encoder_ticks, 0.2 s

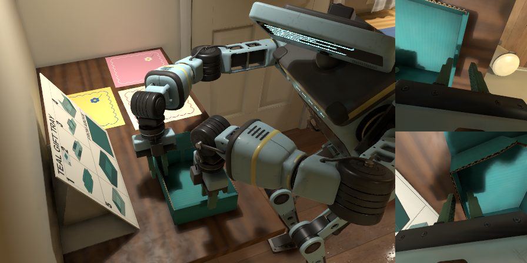R joints 125 3 -82 52 96 -86 -43, 641 18 50, -4 25 -97, -100 -2 3, 25. L joints 149 34 -109 96 109 -83 58, 549 177 91, -1 1 -100, -3 100 1, 33. Torso joints 266. Base. Camera 768 739 823, -24 -72 -65, -95 30 2
3473,2086,1112,2634,3143,1066,1564,25,3742,2439,806,3135,3284,1098,2711,33,266,0,0,2048

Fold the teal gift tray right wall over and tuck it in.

3495,2092,1128,2633,3149,1039,1565,27,3746,2431,811,3130,3289,1091,2714,35,266,0,0,2048
